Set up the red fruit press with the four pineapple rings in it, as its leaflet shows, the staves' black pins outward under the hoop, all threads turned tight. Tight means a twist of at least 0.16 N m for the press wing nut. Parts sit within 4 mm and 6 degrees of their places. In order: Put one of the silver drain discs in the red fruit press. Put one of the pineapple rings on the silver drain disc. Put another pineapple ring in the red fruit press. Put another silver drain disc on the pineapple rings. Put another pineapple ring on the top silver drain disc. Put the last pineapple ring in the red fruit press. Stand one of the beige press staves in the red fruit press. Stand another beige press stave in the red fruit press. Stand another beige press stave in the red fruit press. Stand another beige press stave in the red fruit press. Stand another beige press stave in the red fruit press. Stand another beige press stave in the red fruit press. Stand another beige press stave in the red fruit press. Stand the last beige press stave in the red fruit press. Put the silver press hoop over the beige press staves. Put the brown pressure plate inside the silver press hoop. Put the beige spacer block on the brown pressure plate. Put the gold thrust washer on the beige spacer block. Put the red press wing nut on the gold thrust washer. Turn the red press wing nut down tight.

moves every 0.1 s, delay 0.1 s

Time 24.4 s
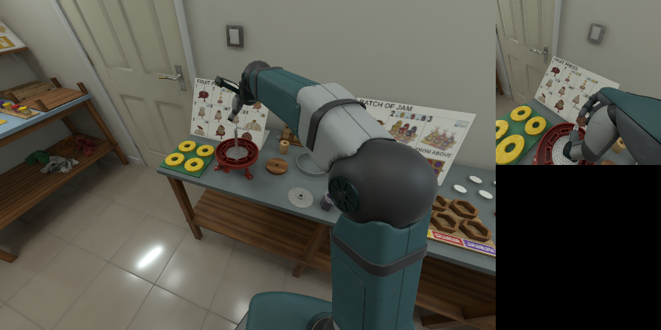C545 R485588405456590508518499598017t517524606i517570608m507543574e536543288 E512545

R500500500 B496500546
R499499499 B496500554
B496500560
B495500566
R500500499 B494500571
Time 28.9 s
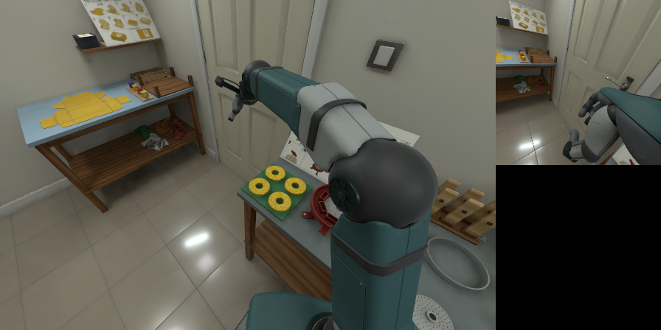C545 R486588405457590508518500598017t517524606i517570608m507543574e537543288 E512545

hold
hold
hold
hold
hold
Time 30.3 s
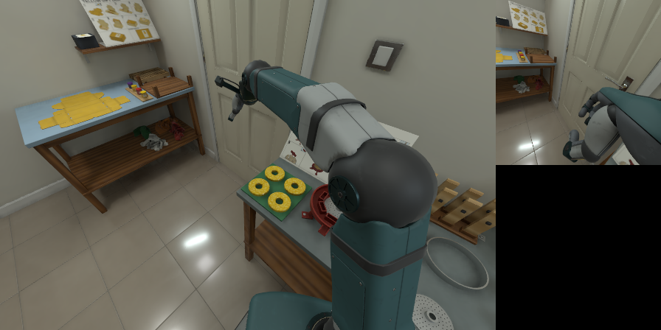C545 R486590405457590508518499598017t517524606i517570608m507543574e537543289 E512545

Re500485501
Re500486501
Re500486501
Re500485501
Re500485501
Re500485501
Re500485501
Re500485501
Re500485501
Re500485501
Re500485501
Re500485501
Re500485501
Re500485501
Re500485501
Re500485501
Re500485501
Re500485501
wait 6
Re500494500
R500501500e500491500
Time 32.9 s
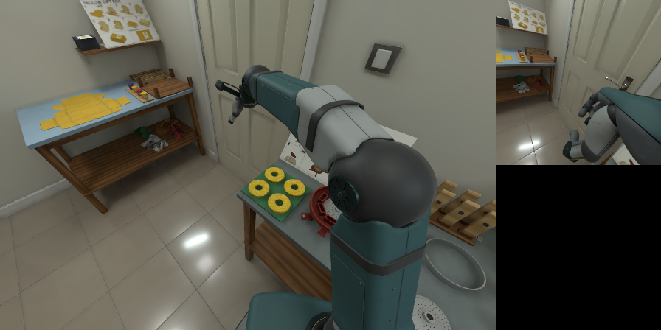C545 R486591405457590508518499598017t517524606i517570608m507543574e537543289 E512545

Re500486501
Re500487501
Re500486501
Re500486501
Re500485501
Re500485501
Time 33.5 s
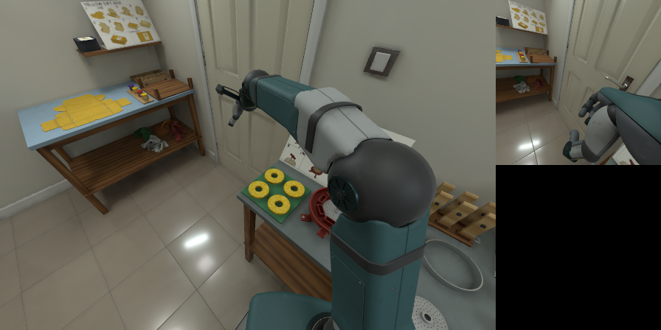C545 R486593405457590508518499598017t517524606i517570608m507543574e537543289 E512545

Re500485501
Re500485501
Re500485501
Re500485501
Re500485501
Re500485501
Re500485501
Re500485501
Re500485501
Re500485501
Re500485501
Re500485501
Re500485501
Re500485501
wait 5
Re500494500
R500501500e500491501
Re500487501
Re500487501
Re500487501
Re500486501
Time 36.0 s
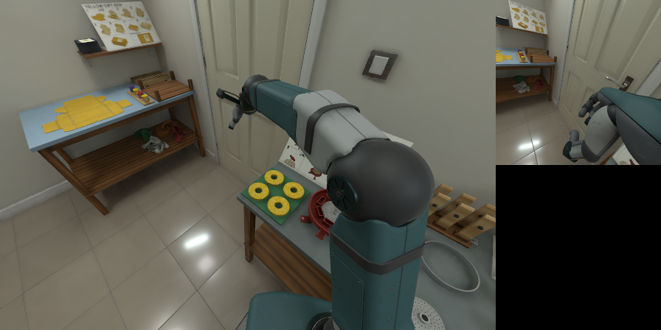C545 R486596405457590508518499598017t517524606i517570608m507543574e537543289 E512545

Re500486501
Re500486501
Re500486501
Re500486501
Re500486501
Re500486501
Re500486501
Re500486501
Re500486501
Re500486501
Re500486501
Re500486501
Re500486501
Re500486501
Re500486501
Re500486501
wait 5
Re500494501
R500501500e500491501
Re499487501
Re499487502
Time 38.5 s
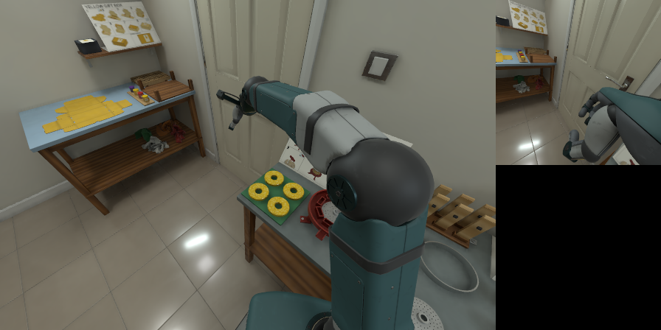C545 R486599405457590508518499598017t517524606i517570608m507543574e537543289 E512545

Re499487502
Re499486502
Re499486502
Re499486502
Re499486502
Re499486502
Re499486502
Re499486502
Re499486502
Re499486502
Re499486502
Re499486502
Re499486502
Re499486502
Re499486502
Re499486502
Re499486502
Re499486502
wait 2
E495500
E477502
E448504
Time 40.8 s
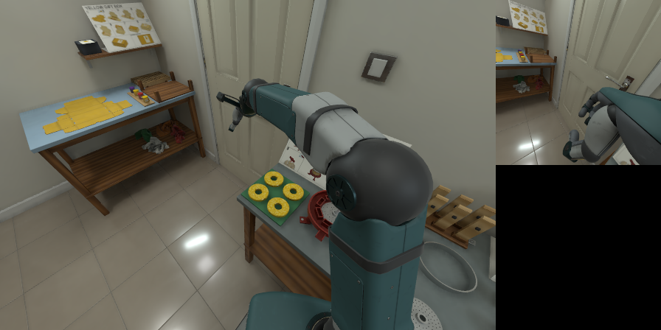C545 R484599405457590508516499599017t517524606i517570608m507543574e536543290 E511545

E414506
E384507
E363509
E355510
E359509
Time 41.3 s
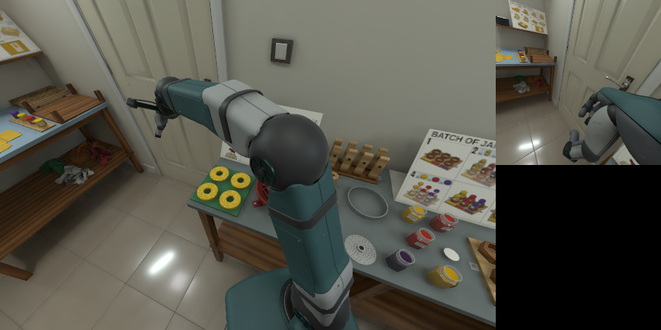C547 R399598373459590485464499593017t517524606i517570608m507543574e503543300 E481547

E376508
E404506
E439504
hold
hold
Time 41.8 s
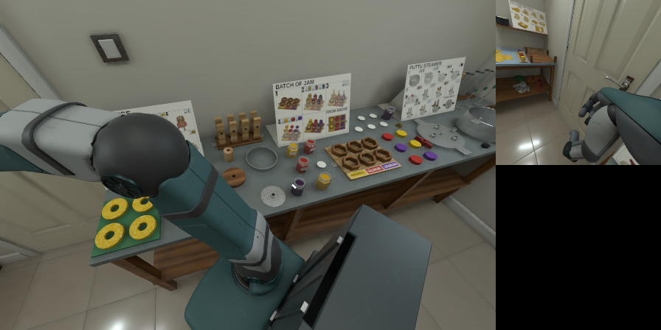C549 R341597298473590465420499560017t517524606i517570608m507543574e468542291 E448549

hold
hold
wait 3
R500499500
R500496500e500496500
R500492500e500492500
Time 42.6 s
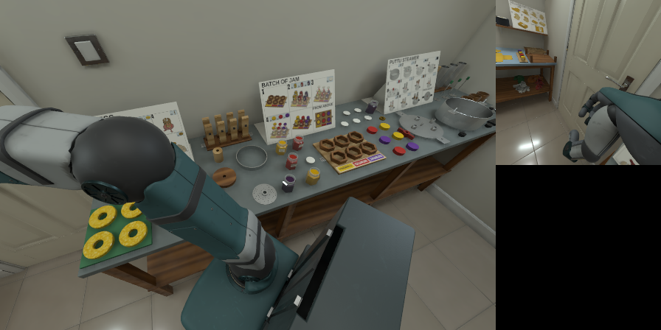C549 R340597294474590464419499558017t517524606i517570608m507543574e466542291 E447549

R500489500e500488500
R500487500e500486500
R500484500e500483500
R500480500e500480500
R500477500e500478500
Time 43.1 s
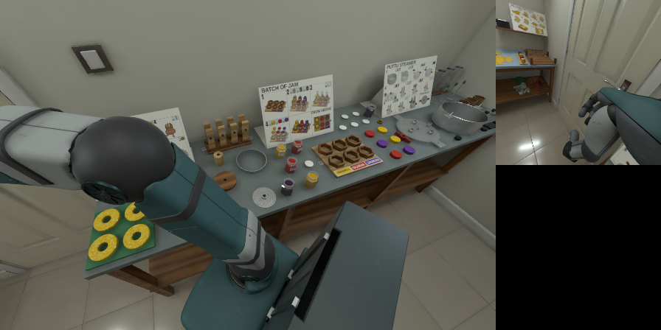C549 R339597294474590464419499558017t517524606i517570608m507543574e466542291 E447549

R501475500e501478500
R501474500e501479500
R500477500e500480500
R500479500e500480500
R500481500e500480500
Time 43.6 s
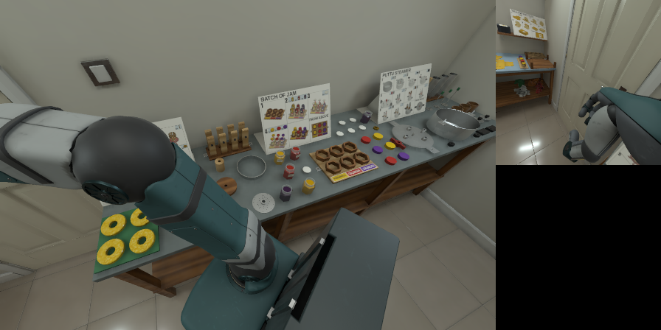C549 R340596294474590464418499558017t517524606i517570608m507543574e467542291 E447549

R500480500e500480500
R500480500e500480500
R500480500e500480500
R500480500e500480500
R500480500e500480500
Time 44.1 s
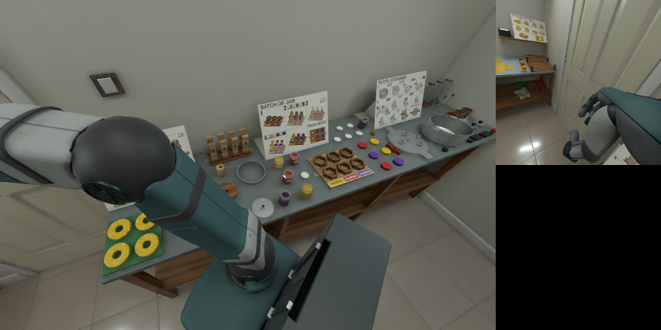C549 R340596294474590464418499558017t517524606i517570608m507543574e466542291 E447549

R500481500e500480500
R500479500e500480500
R500479500e500480500
R501480501e500480500
R501481501e500480500
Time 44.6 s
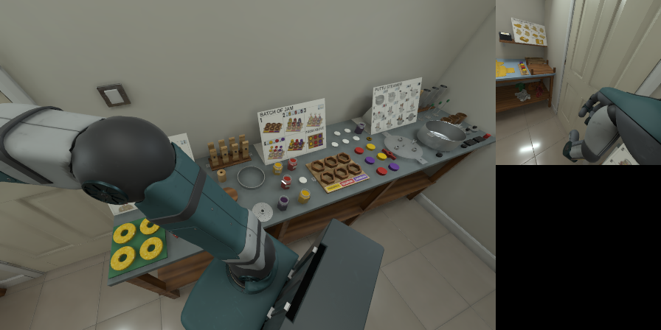C549 R340596294474590464419499558017t517524606i517570608m507543574e466542291 E447549

R500480500e500480500
R500480500e500480500
R500480500e500480500
R500480500e500480500
R500480500e500480500
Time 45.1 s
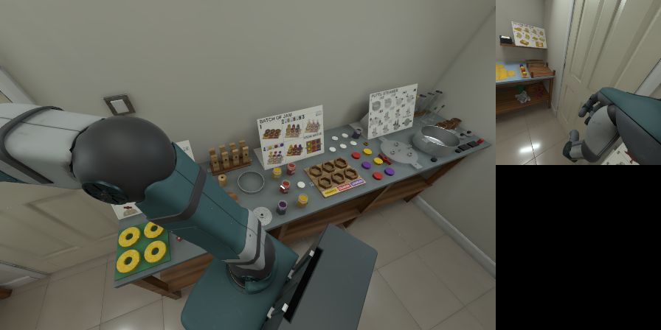C549 R340596294474590464419499558017t517524606i517570608m507543574e466543291 E447549

R500480500e500480500
R500481500e500480500
R500481500e500480500
R500479500e500480500
R500479500e500480500
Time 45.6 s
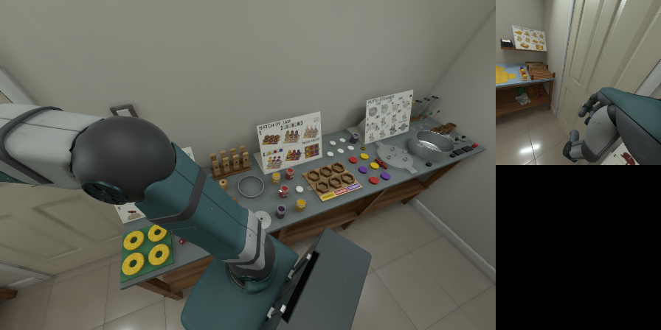C549 R340596294474590464419499558017t517524606i517570608m507543574e466543291 E447549

R500479500e500480500
R500481500e500480500
R500480500e500479500
R501480500e500479500
R501480500e500479500
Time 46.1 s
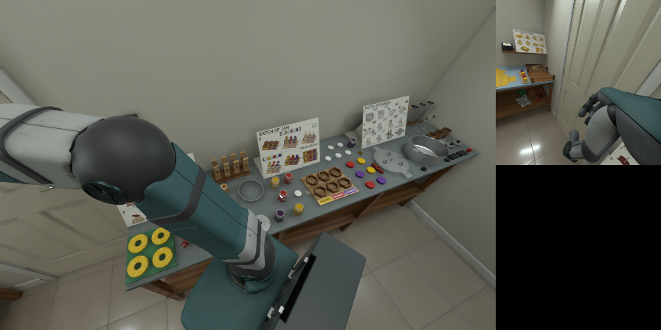C549 R340596294474590464419499558017t517524606i517570608m507543574e466543291 E447549

R500479500e500479500
R500479500e500479500
R500478500e500479500
R500478500e500479500
R500479500e500479500
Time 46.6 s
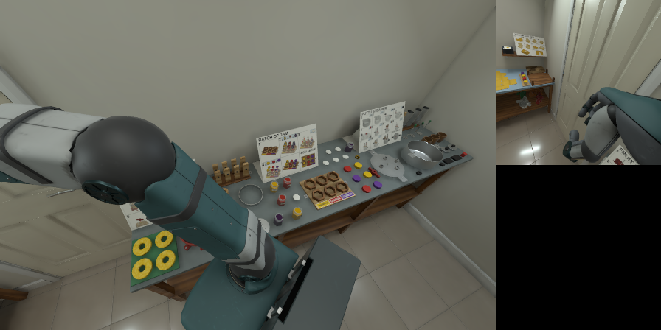C549 R340596294474590464419499558017t517524606i517570608m507543574e466542291 E447549

R500480500e500479500
R500481500e500479500
R500482500e500479500
R500485501e500480500
R500489501e500486500
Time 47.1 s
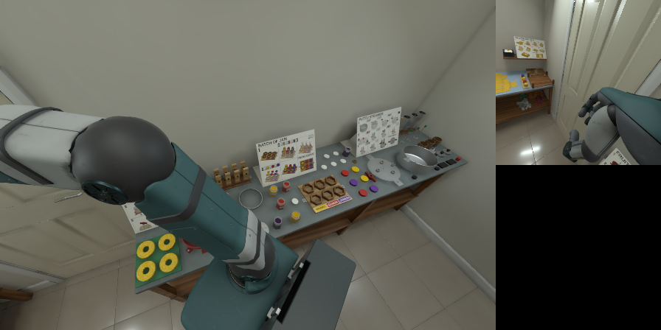C549 R340597294474590464419499558017t517524606i517570608m507543574e466542291 E447549

R500492500e500492500
Re500496500
hold
hold
R500497500
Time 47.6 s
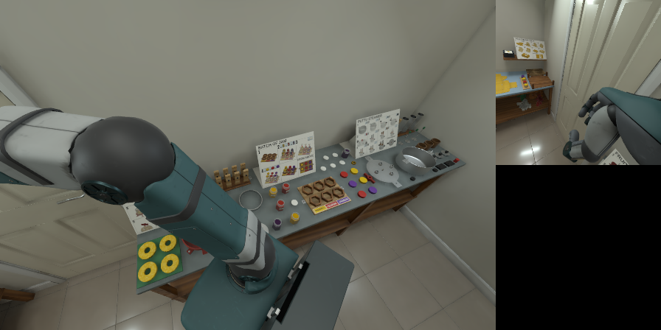C549 R340598294474590464419499558017t517524606i517570608m507543574e466542291 E447549

R500491500e500491500
R501483500e500482500
R501477500e500478500
R501474501e500479500
R500475501e500479500
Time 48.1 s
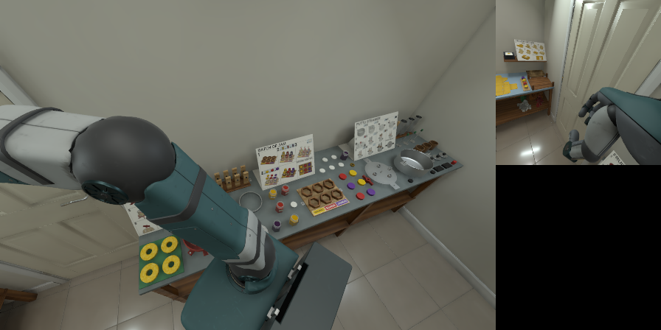C549 R340596294474590464419499558017t517524606i517570608m507543574e466542291 E447549

R500478500e500479500
R500482500e499480500
R500489500e499483500
hold
hold
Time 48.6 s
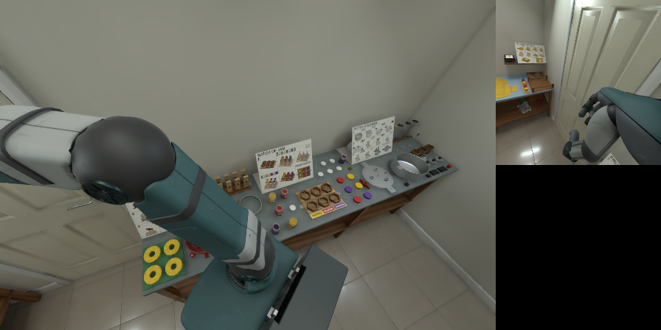C549 R340598294474590464419499558017t517524606i517570608m507543574e466542291 E447549

hold
hold
hold
R503509501t498489503i498512504
R505522502t499485512i498520516
R508537503t499477516i499528516
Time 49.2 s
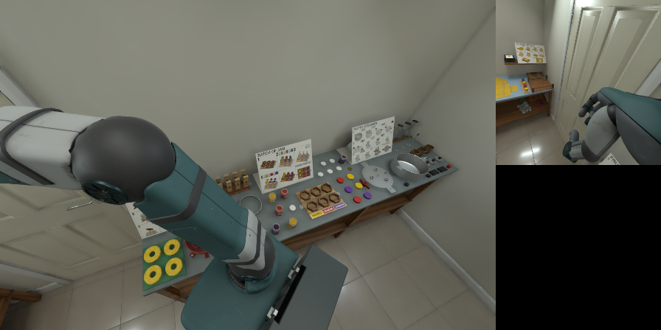C549 R340600294474590464419499558026t516519609i516576611m507543574e467542291 E447549

R510549504t499473512i500521509
R513558505500501500500t502479505
R514562506t500489500i500506499
R514564506501500499500
R514564505501500499500
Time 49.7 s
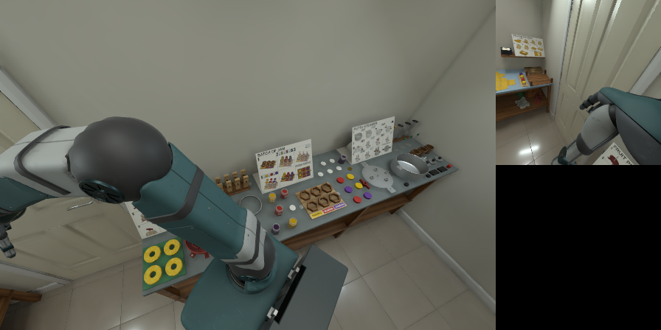C549 R346629297474590465419499559070t516488623i515604624m507543574e462544292 E447549

R514564505
R514564506500501500500
R515564506500501500500
R515564505
R514564505501501499500
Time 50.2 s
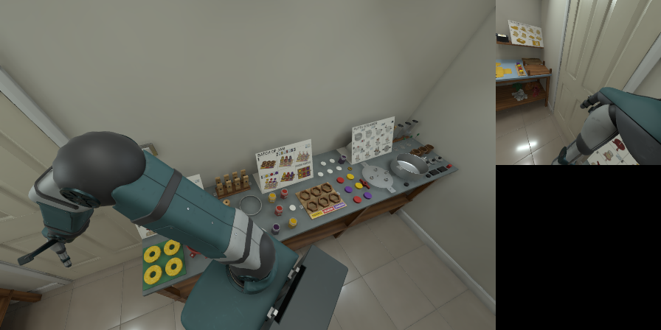C549 R355668299474591467420499560071t516488623i515606624m507543574e448554295 E447549

R514564505
R514564505
R514564505
R515564505500501500500
R515564505500501500500
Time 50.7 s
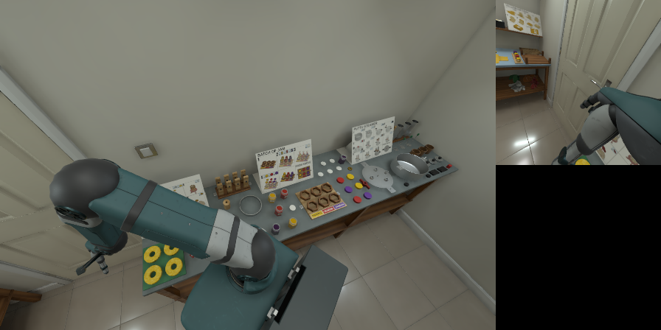C549 R361700301475591468421499561071t516488623i515606624m507543574e431574299 E447549

R515564505501501500500
R514564505
R514564504
R515564504501501500500
R515563504
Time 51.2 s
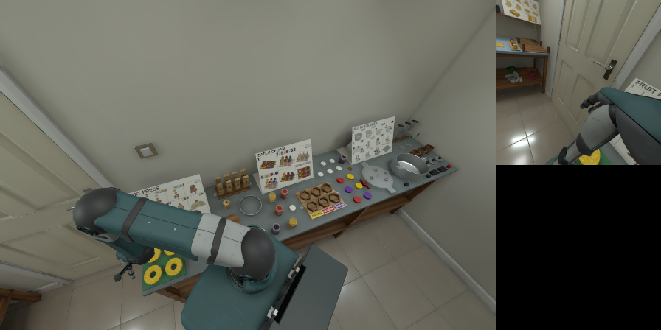C549 R369735303475592469421499562071t516488623i515606624m507543574e420605302 E447549

R515562504
R514558504500501500500
R512550504
R508536504
R505522503500500500500
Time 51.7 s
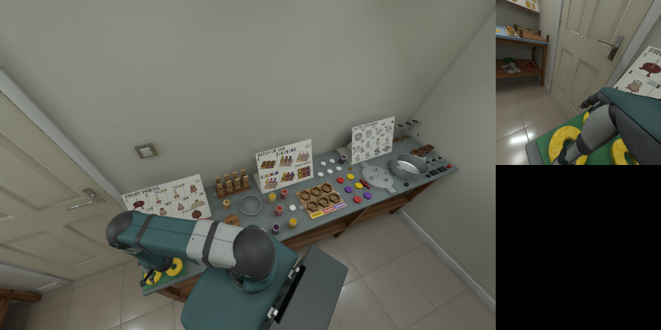C549 R376766305475592470422499563071t516488623i515606624m507543574e420632304 E447549

R503511502
R502505501500500500500
hold
hold
hold
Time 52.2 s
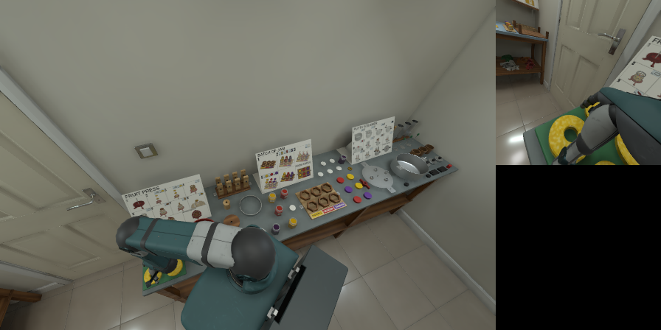C549 R377770305475592470422499563071t516488623i515606624m507543574e421635304 E447549

R500508500
R500516500
R500517500
R500514500
R501509500
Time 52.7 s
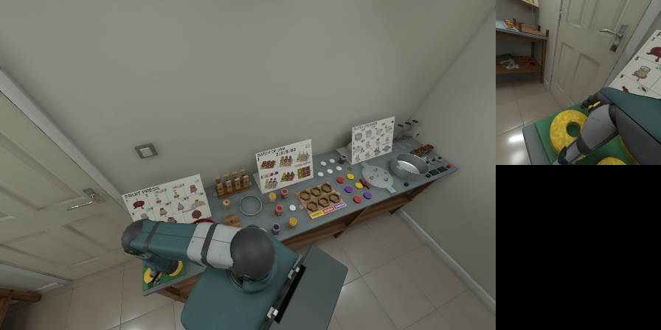C549 R377777305475592470422499563071t516488623i515606624m507543574e422642304 E447549

hold
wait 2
Rt499504501i500490502
hold
Rt499505501i500491501
Rt500506500i500495500
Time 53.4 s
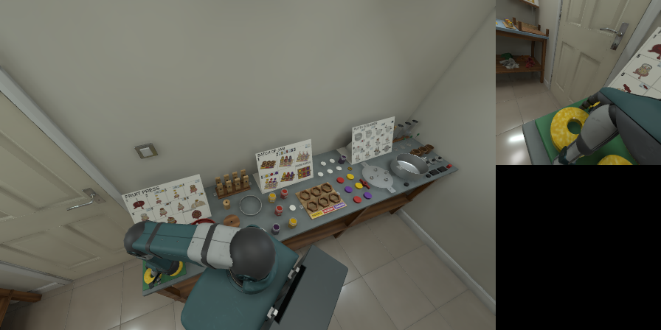C549 R377778305475592470422499563063t515492624i515597625m507543574e422643304 E447549

Rt500505500i500496500
Rt500503501i500497501
Rt500509502i500491501m500500498
Rt500515503i501484502m500500497
Rt500516502i501484501m500500497
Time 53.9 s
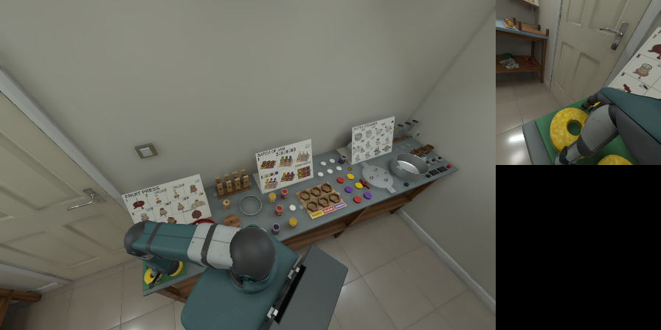C549 R377778305475592470422499563058t515495625i515593626m507543573e422643304 E447549

Rt500517502i501484501m500500497
Rm500500497
Rm500500497
Rm500500497
R500494501
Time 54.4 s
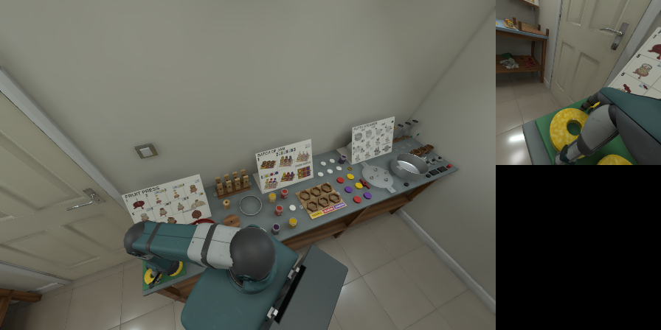C549 R377778305475592470422499563056t515496625i515592626m507543567e422643304 E447549

R501485502m500500497
R506474509500502500500
R514466520500505500500
R522461531500508500500m500501498
R528459537500510500500
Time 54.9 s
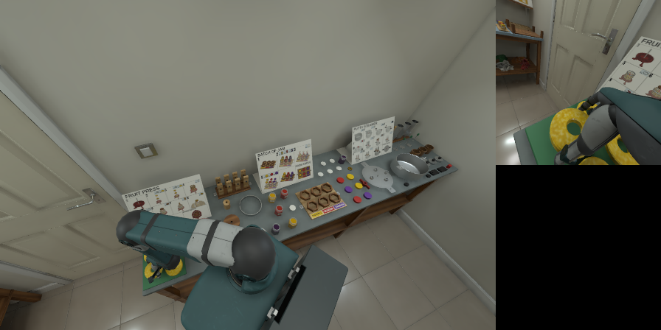C549 R383763313473592472427499568056t515497625i515592626m507544564e421628311 E447549

R532459538500511500500
R535459537500512499500
R537458536500512499500
R539458534500512500500
R540457532500512500500
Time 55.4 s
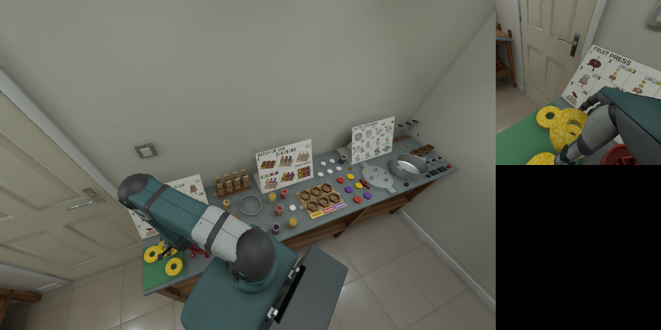C549 R401740333467592478443499582057t515497625i515592626m507544563e428606327 E447549

R541457529500512500500
R544457527500513499500
R546459526500513499500
R548467523500514500500
R548480520500514500500
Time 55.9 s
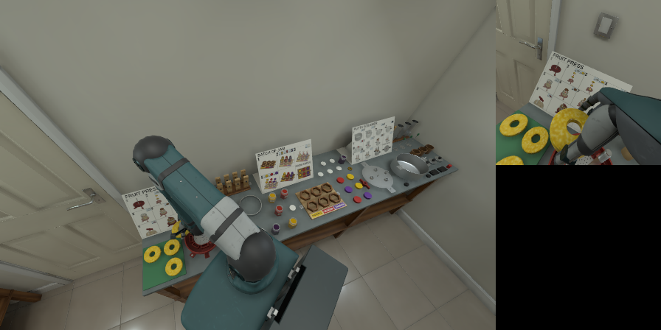C549 R427717348463592487467499594056t515497625i515592626m507544563e444585339 E447549

R540494515500511500500
R525505509500507500500
R512509505
R505506502500501499500
R503502501
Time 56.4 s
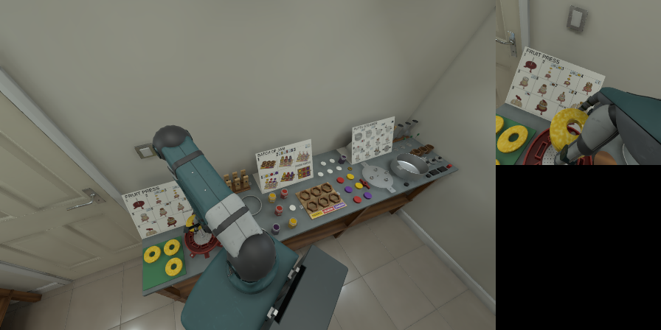C549 R436719351462592491476500597056t515497625i515592626m507544563e451587347 E447549

hold
R501500501
Rt501515501m500501499
hold
hold
hold
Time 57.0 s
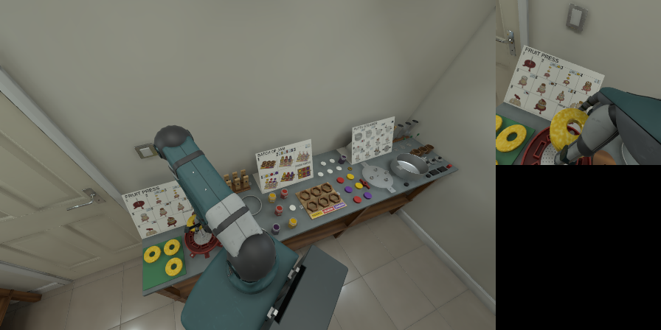C549 R437719351463592491476500597057t515497625i515592626m507545562e451587347 E447549

R500504500
R500509500
R500510500
R500510501
R500513500
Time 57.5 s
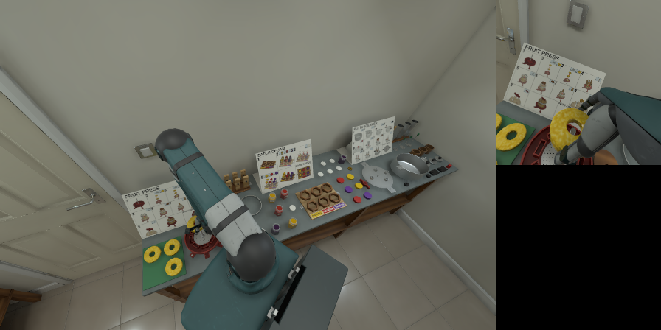C549 R436724351462592491476499597057t515497625i515592626m507545562e450592348 E447549

R500517500
R501526500
R501534500
R500539500
R500540500
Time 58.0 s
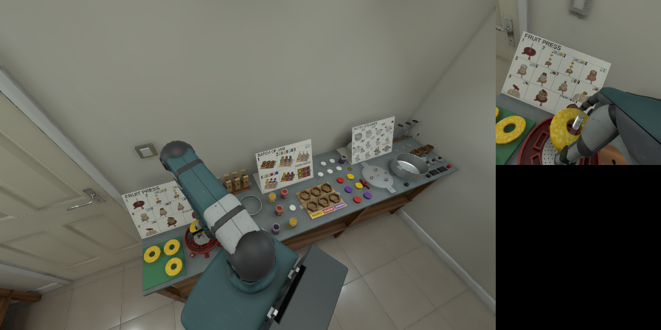C549 R436739351463592491476500597057t515497625i515592626m507545562e447609351 E447549

R501539500
R501536500
R501528501
R501519501
R501509500
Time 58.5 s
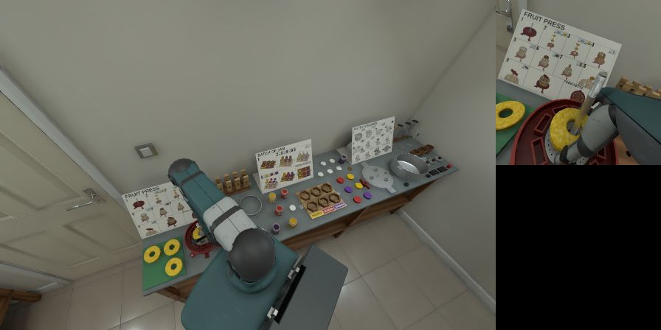C549 R436756351462592491476500597057t515497625i515592626m507545562e447626351 E447549

R501503500
hold
hold
Rt501511502i500489501
Rt500504501i500496501
Rt500499500i500501500
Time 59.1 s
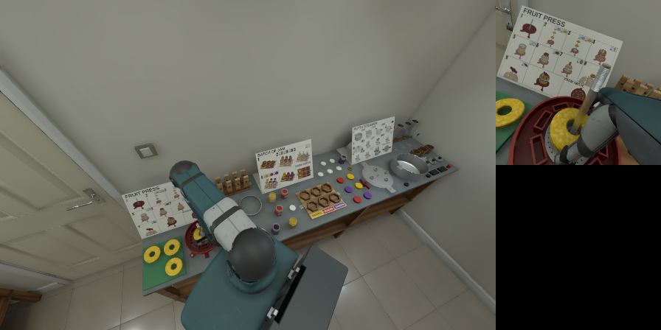C549 R437757351463592491476500597057t515496625i515592626m507545562e447627351 E447549

Rt500497500i500503500
Rt500496499i500504500
Rt500494498i500509498m500499505
Rt500497499m500498507
Rm500499508
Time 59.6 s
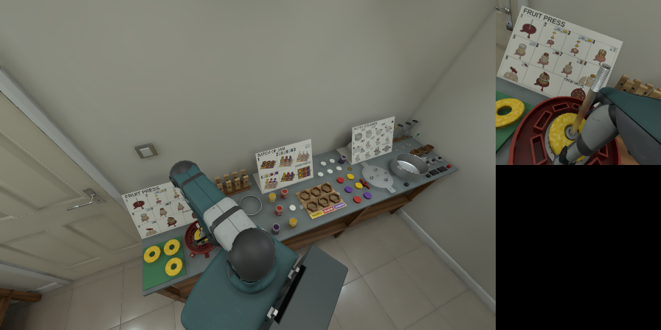C549 R437757351463592491476500597068t515490623i515602625m507544566e447627351 E447549

Rm500500506
Rm500500505
hold
hold
hold
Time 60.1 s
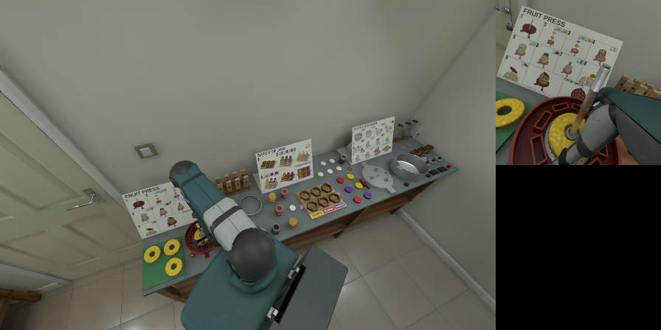C549 R437757351463592491476500597069t515490623i515604624m507543574e447627351 E447549

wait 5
R500490500t500498500i500502500
R500478500
R499465500
R496454500
R490447500500498500500
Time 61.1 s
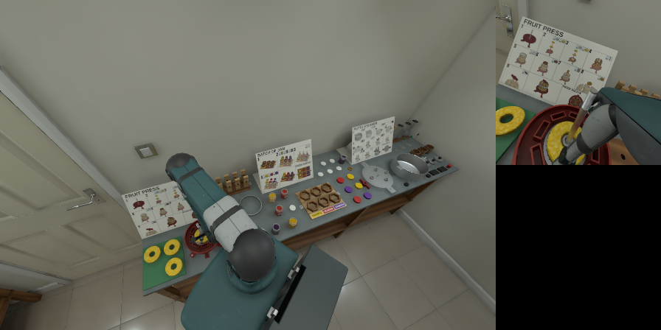C549 R436743351462592491476500597072t515488623i515606624m507543574e447612351 E447549

R482449500500496500500
R467474499500493500500
R452504497500490500500
R446525495500489500500
R447533493500489500500
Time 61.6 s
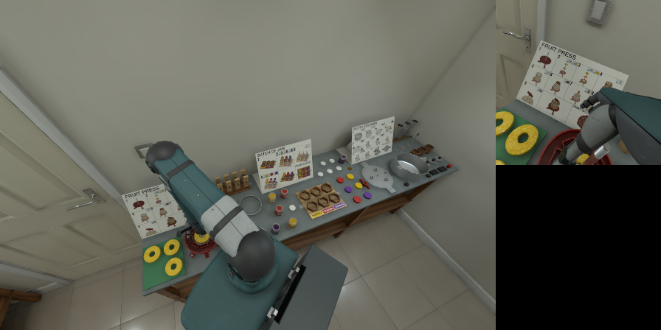C549 R414737350464592485460500592072t515488623i515605624m507544574e440601342 E447549

R449535490500490500500
R450535486500490501500
R450536483500490501500
R450535481500491500500
R452534479500491500500
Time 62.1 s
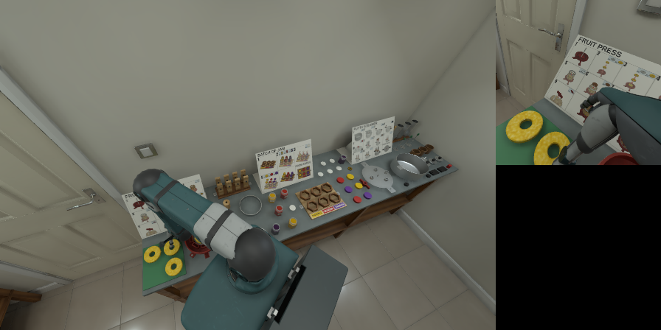C549 R387756341468592478444500583072t515488623i515605624m507544574e429619330 E447549

R454533477500491500500
R458531477500492501500
R465526479500493501500
R476518485500495500500
R485511490500497500500
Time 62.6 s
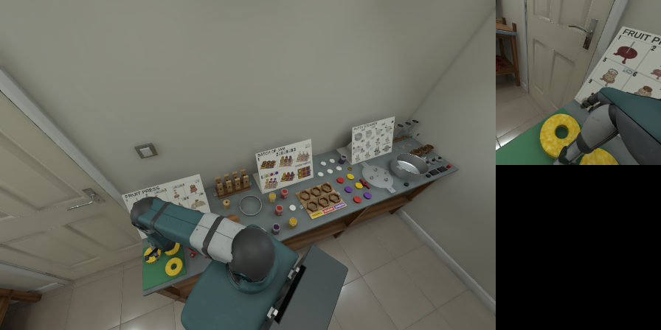C549 R369769331471592474434500575072t515488623i515605624m507544574e425635318 E447549

R493506495
R497503498
R499501499
hold
hold
hold
